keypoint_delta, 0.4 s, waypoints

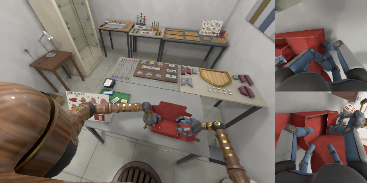R 368 920 375, -79 57 25, -20 -61 76, 79, tips 0 -49 178, 49 0 179, 0 50 179, -50 1 179. L 146 968 414, 29 96 -7, -91 25 -34, 56, tips 0 17 179, -26 0 113, 1 -58 180, -29 -3 179. Base. Camera 1030, 0 76 64, 100 0 0

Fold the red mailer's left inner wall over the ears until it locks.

R499513499499508487495485514t500483504i501500500m500500500r481492502 L506503502507495493469512511t500499499i500500500m495503498r505506499 B500500500
